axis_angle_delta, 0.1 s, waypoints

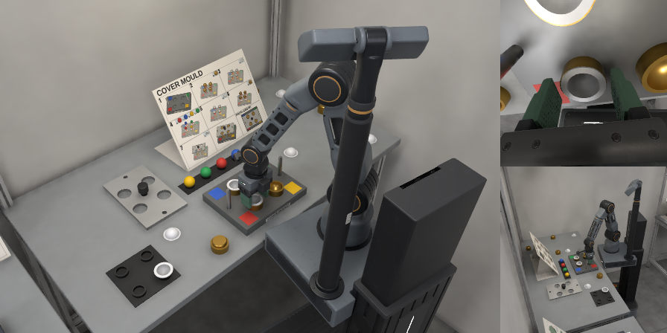R 309 144 945, 0 1 -100, 18 -98 -1, 61. Base. Camera -555 730 1967, 63 -42 -65, -54 -84 1

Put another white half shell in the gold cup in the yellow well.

position: -0.2 1.0 1.8; rotation: 0.43 0.91 0.01 0.2
base: 0.1 0.0 0.1
